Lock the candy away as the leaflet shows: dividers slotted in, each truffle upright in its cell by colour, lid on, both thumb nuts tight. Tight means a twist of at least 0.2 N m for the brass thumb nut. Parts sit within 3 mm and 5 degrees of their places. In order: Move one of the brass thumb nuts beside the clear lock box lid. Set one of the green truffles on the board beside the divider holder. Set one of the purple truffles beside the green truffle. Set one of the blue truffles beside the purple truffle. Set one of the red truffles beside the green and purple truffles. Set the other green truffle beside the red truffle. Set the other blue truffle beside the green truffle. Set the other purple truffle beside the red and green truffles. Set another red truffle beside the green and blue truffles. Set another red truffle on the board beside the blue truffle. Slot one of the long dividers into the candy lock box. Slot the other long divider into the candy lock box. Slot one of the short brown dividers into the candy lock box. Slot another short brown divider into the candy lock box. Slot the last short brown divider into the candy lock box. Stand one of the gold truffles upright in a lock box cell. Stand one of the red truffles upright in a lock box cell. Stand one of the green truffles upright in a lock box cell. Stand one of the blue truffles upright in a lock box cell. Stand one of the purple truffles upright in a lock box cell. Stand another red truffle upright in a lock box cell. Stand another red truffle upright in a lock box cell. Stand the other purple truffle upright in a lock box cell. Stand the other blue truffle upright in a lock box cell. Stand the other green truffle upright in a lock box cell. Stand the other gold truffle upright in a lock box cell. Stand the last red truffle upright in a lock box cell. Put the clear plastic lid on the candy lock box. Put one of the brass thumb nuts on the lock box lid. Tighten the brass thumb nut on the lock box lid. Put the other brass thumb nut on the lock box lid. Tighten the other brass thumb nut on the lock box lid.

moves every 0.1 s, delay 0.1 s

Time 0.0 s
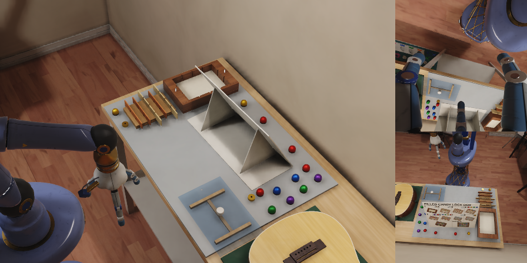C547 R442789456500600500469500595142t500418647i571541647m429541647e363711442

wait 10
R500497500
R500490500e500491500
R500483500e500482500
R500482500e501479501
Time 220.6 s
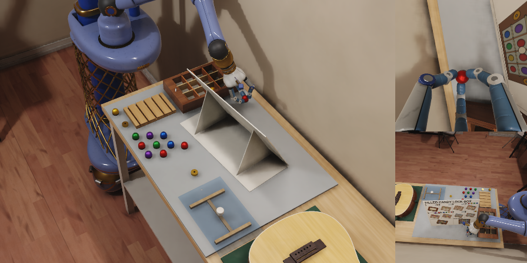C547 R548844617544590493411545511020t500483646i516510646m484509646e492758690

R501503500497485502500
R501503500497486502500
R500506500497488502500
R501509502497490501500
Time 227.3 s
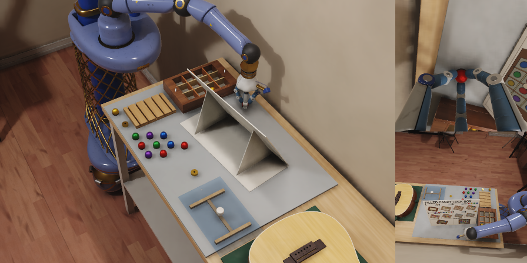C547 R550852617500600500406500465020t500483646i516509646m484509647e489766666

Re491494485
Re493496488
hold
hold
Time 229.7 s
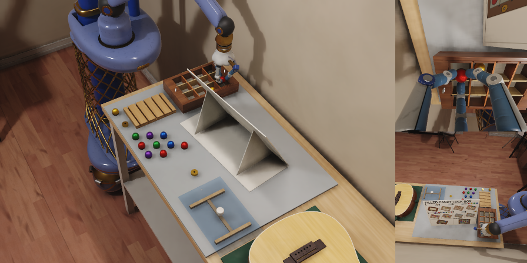C547 R527838640500600500400500498021t500482647i516509647m484509647e471728678

R501504499
R502509499
R502509499
R501506500
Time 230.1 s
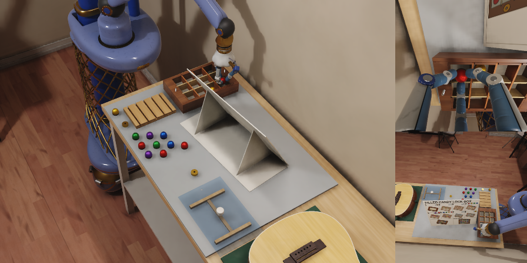C547 R527840640500600500400500498021t500482647i516509647m484509647e472729678

R500503500
hold
hold
hold
Rt500502499i498499499m502499499
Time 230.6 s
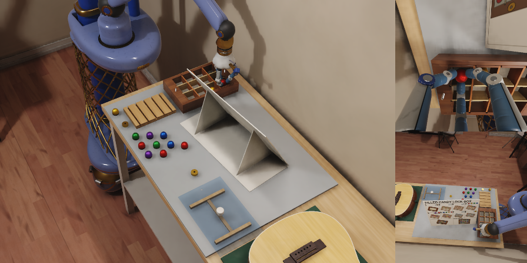C547 R528842640500600500400500498021t500482647i516509647m484509647e473730677

Rt500499500i499500500m501500500
Ri501501500m499500500
Rt500498500i502501500m499501500
Rt500498500i502501500m498501500
Rt500497500i503502500m497502500
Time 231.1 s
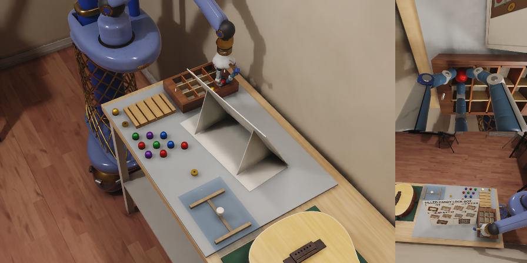C547 R528842639500600500400500498024t500480647i518510647m483510647e473730677

Rt500495500i503502500m496502500
Rt500495500m497502500
Rt500495500
Rt500495501
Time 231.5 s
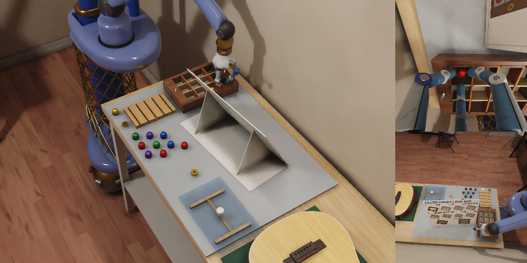C547 R527841639500600500400500498031t500478646i521512647m479512647e473730677

Rt500495501
hold
R500497501
R500491501t500495502
R500488500t500500501
R500490499t500502500
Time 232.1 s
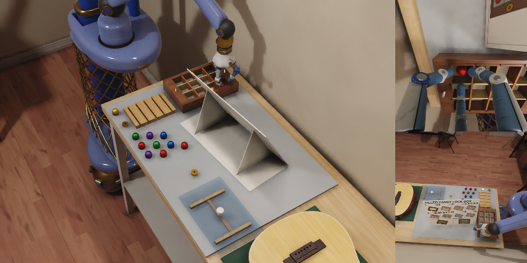C547 R528840640500600500400500498034t500473647i521512647m479512647e472729678

R500494499
R500497500
Rt500501500
hold
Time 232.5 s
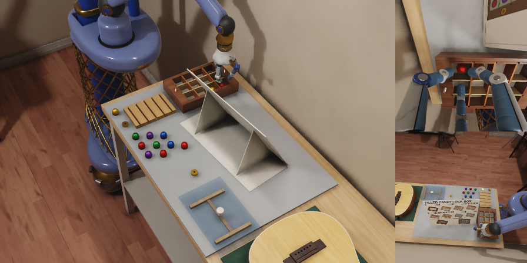C547 R528837640500600500400500498033t500475647i521512647m479512647e471728678

hold
hold
R490492500t500495500i504503500m496503500
R478485499t500494500i505503500m495503500
R464487498500501500500
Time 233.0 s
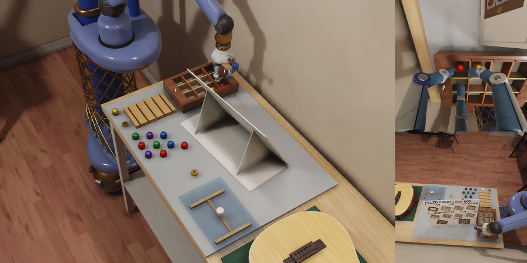C547 R525834639500600500400500498036t500473647i522513647m477513647e470727678

R454493497
R449497497501501501500
R449499496501502501500
R449500494500502501500
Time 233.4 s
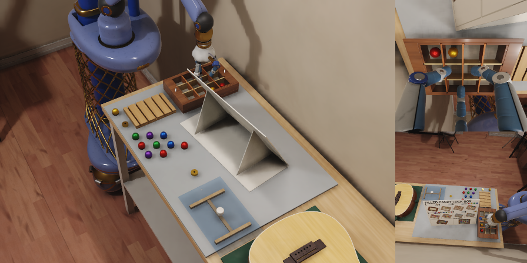C547 R502831638501600500400501501044t500470647i526515647m474515647e455715679

R449500490
R451500485500502501500
R454500479
R458500473501501501500
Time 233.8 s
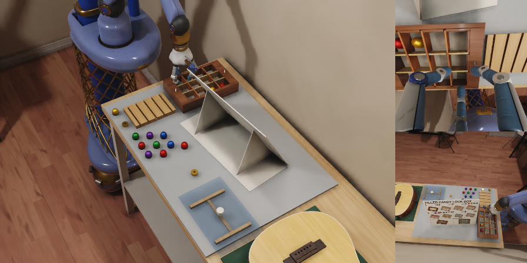C547 R483831632501600500400501503044t500470647i526515647m474515647e447711678

R462500466500502501500
R467501461500502501500
R471502459500502501500
R472504457
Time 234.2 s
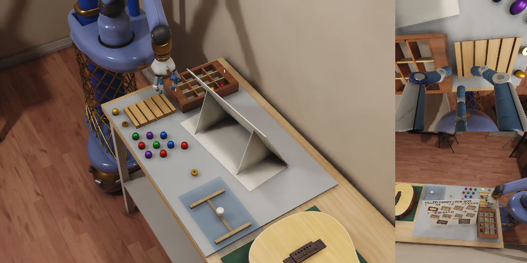C547 R465832615500600501400500506044t500470647i526515647m474515647e443712668

R473506456499501500500
R473509457499502500500
R474510457e495516468
R474512457499501500500
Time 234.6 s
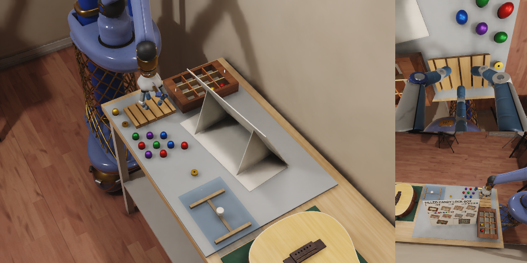C547 R454836595500600501400500508044t500470647i526515647m474515647e442719655

R474513458499501500500
R477513461499501500500
R480512466499502500500
R484509474
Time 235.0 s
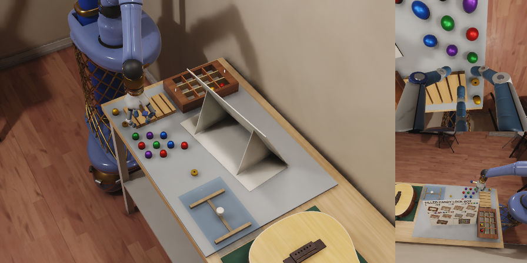C547 R443842578500600501401500510044t500470647i526515647m474515647e440728641

R490505483
R496502492
R499501498
hold
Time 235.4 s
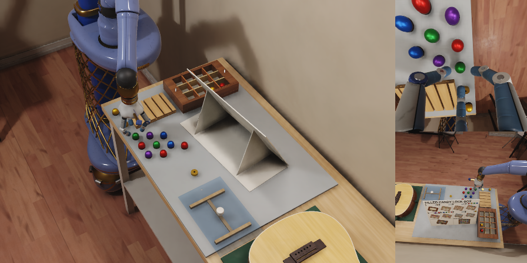C547 R440843573500600500401500510044t500470647i526515647m474515647e439731638

hold
hold
R502509500t500506500i495497500m505497500
R503519499
R502520499t500506500i495497500m505497500
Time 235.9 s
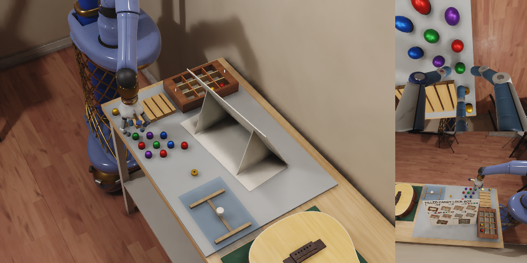C547 R441846573500600500401500510040t500472647i524514647m476514647e440733636

R501514499t500506499i495497499m506497499
R500508500t500506500i495497500m506497500
Rt500506500i495497500
Rt500505500i496498500m505497500
